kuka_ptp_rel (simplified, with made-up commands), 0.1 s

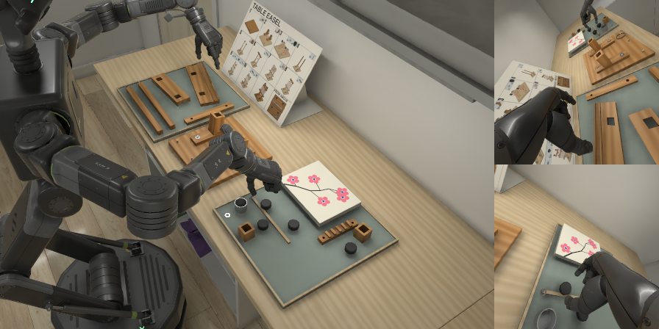R joints 100 54 -114 106 55 -54 68, 525 -255 951, 0 0 -100, 100 -3 0, 29, tips 15 15 124, 15 75 125, 6 44 74, -10 41 66, -21 39 60. L joints 68 62 -56 83 103 -74 -45, 505 342 1014, 0 0 -100, -50 87 0, 56, tips 15 2 124, 15 -95 125, 6 -44 74, -10 -40 66, -22 -39 60. Torso joints 328. Base. Camera 237 -1059 1887, 20 68 -70, 96 -28 0

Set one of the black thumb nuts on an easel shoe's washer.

R: PTP_REL {A1 -0.04, A2 0.26, A3 0.02, A4 0.08, A5 -0.03, A6 0.08, A7 -0.16}
R: GRIP(25.4)
R: SET_thumb({thumb_x 0.0, thumb_y -1.3, thumb_z -0.1})
R: SET_index({index_x -1.0, index_y 4.5, index_z 0.0})
R: SET_ring({ring_x 0.0, ring_y -0.6, ring_z 1.3})
L: GRIP(56.0)
